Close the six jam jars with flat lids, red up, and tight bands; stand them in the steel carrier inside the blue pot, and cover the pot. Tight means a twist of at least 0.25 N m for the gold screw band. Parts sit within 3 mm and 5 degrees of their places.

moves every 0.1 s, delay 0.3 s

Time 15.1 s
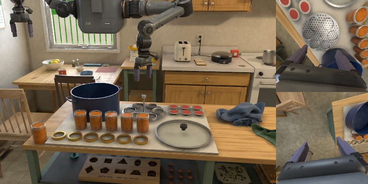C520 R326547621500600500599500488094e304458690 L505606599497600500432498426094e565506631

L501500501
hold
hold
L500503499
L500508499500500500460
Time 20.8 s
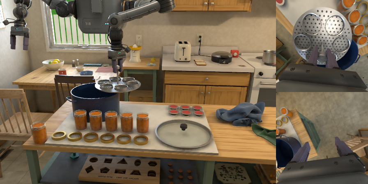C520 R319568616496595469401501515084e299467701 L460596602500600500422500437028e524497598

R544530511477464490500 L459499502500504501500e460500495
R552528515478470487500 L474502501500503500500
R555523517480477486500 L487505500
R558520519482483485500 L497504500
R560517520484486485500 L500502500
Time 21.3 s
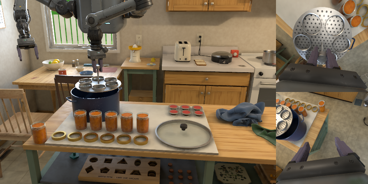C520 R337584620538576447418501443084e294480709 L434596603500600501416500445028e499497593

R561515521486488485500
R562513521488489484500
R563512522488491484500
R561510522489492485500
R542506515493495489500
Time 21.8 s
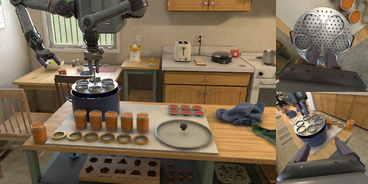C520 R366593630569546444437500422084e288499704 L432598604500600500416500446028e498498593

R516503506
hold
hold
R500500499500499500500
hold
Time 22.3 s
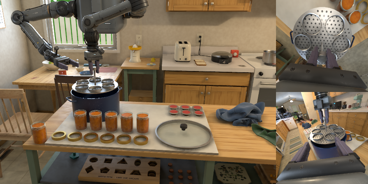C520 R391597639582520447446500416084e288525700 L432598603500600500416501446028e498498593

hold
L500503499
L500509499
L500523500
L500536500
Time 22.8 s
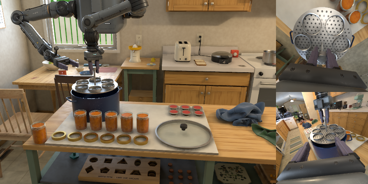C520 R391597639583521448447500415084e288525700 L432598603500600500416500446028e498498593

L500544501
L500548500
L500549500e491529501
L500546500499501501500
L500536500
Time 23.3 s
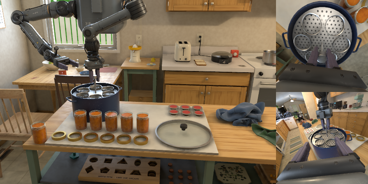C520 R391597639583521448447500415084e288525700 L432614603500600500416500446028e495509592

L500527500500500500500
L500517499
L500510500
L500505500
L500503500
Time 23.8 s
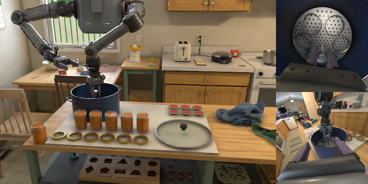C520 R391597639583521448447500415084e288525700 L432637603499600500416499446028e491524593

L500501500
hold
hold
L500502500500500500522
hold
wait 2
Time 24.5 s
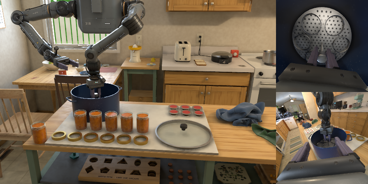C520 R391598639583521448447500415084e288525700 L432640603500600500416500446028e490526594

hold
hold
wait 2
L500496500
L500490500
L501477500
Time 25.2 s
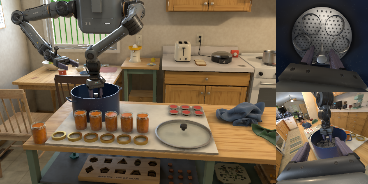C520 R391597639583521448447500415084e288525700 L432641603500600500416500446050e490527594

L504465500500500500530e509475496
L514460500e520469496
L526462501500499500500e532470498
L543474502e544477502
L555486503500498500500e555484506
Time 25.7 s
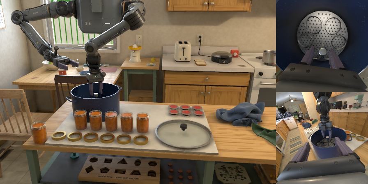C520 R391597639583521448447500415084e288525700 L433629603499600500416499446050e493520593

L561494503
L562498503501498500500
L562500504e566502527
L562501504500498499500e567509535
L562501504e565511544
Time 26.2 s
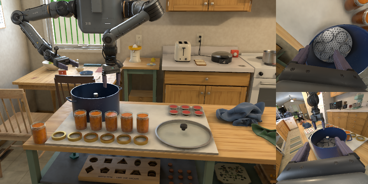C520 R391597639583521448447500415084e288525700 L461618605499600499417499444080e519509596

L563502503500498500500e560505551
L563506503e555508557
L562509504500498499500e545509557
L563513504500498499500
L562517503500498500500
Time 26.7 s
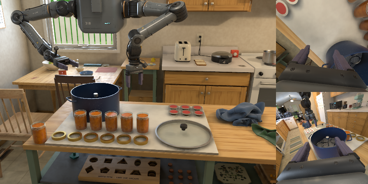C520 R391598639583521448447500415084e288525700 L495619607499600500419499441080e555511618

L562520503500498500500
L562520503
L562519503500499500500
L562519504500498500500
L562519503499498499500
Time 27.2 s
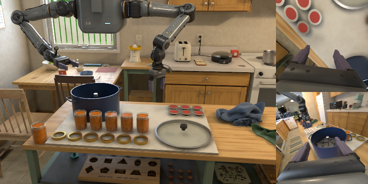C520 R391597639583521448447500415084e288525700 L530628610499600500421500438080e573515648

L562520503499498499500
L561520503500498500500
L561519503500498500500
L558519503
L552518503500499499500
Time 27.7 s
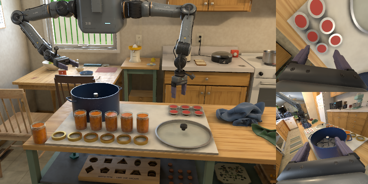C520 R391597639583521448447500415084e288525700 L565639612500600500423500436080e577515661

L537515502500499499500
L522512501
L510507500
L503503500
L500501500
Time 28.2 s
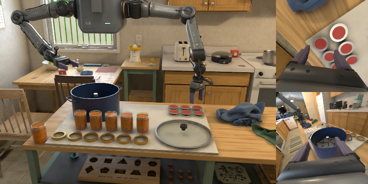C520 R391597639583521448447500415084e288525700 L591648614500600500425500434080e576518656

L499501500500499500500
hold
L500500500
hold
hold
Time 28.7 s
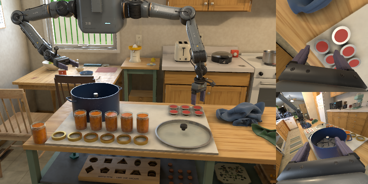C520 R391597639583521448447500415084e288525700 L593650614500600500425500433080e575519654

hold
L500504500
L500509500
L500513500
L500516500
L500514500e496510495
L500509500e498508499
L501505501e499505500
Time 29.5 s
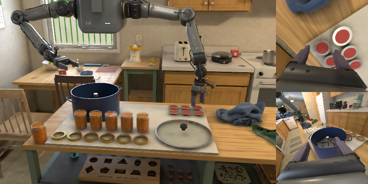C520 R391597639583521448447500415084e288525700 L593654614500600500425500433080e574521651

L499503499499501500500e500503500
Le500500501
L500500500500500500500
hold
L500500500500500500474
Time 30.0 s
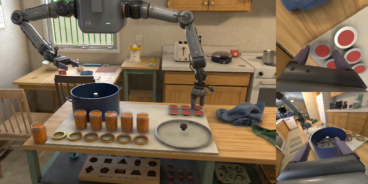C520 R391597639583521448447500415084e288525700 L593658614500600500425500434080e573525650

hold
L500501500
hold
hold
hold
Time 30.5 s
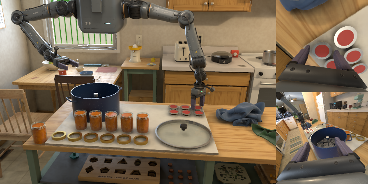C520 R391597639583521448447500415084e288525700 L593658614500600500425500434079e573525650

L500500500500500500490
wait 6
L500496500
L498490499
L490476493
L481463484
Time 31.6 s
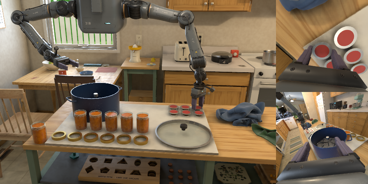C520 R391597639583521448447500415084e288525700 L593658614500600500425500434064e573525650

L471458476
L462459470
L455464465
L452473462
L450485461
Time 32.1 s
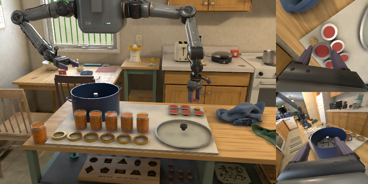C520 R391597639583521448447500415084e288525700 L583641606500600499425500434064e576517656

L449494461
L449499461
L450500461
L450500461e473507455
L450500461
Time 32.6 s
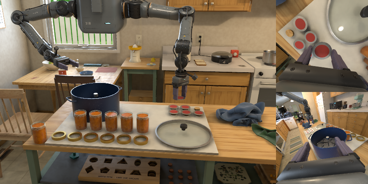C520 R391597639583521448447500415084e288525700 L553631582500600500425500434064e570519640

L451500461500500500500
L450500462
L450500461
L451500462
L457500467
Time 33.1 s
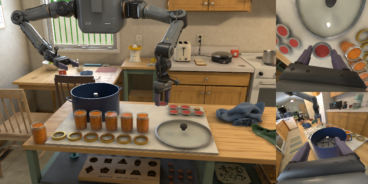C520 R391597639583521448447500415084e288525700 L529631562500600500425500434064e557523622

L466501473
L479504483
L490507492
L498506498
L500503500
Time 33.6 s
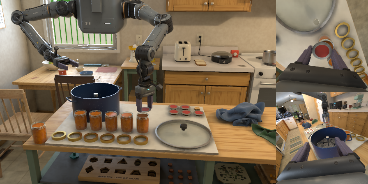C520 R391597639583521448447500415084e288525700 L506632544500600500425500434064e534527604

hold
hold
hold
L500503499
L500506499
L500508500
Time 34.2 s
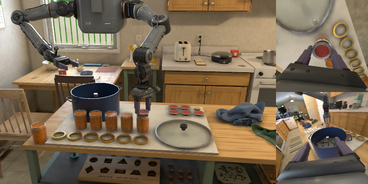C520 R391597639583521448447500415084e288525700 L504634543500600500425500434064e530529602

L501508500
L500506500
L500503500
L500501500
hold
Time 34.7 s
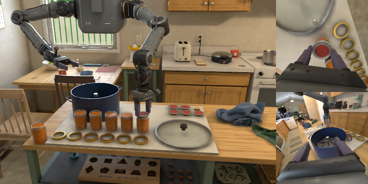C520 R391597639583521448447500415084e288525700 L505637543500600500425500434064e528531602

hold
L500501500501500500511
hold
hold
hold
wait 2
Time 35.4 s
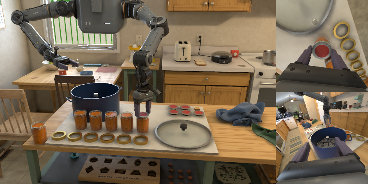C520 R391597639583521448447500415084e288525700 L504638543500600500425500434064e527531602

hold
hold
L500494500
L502489501500500500505
L510482505
L519479511
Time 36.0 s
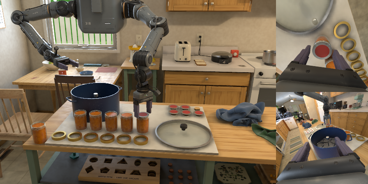C520 R391597639583521448447500415084e288525700 L505638543500600501425500434075e527531602

L533485518
L544494525500500500500e540488523
L550498529
L552500530500500500500
L552502531
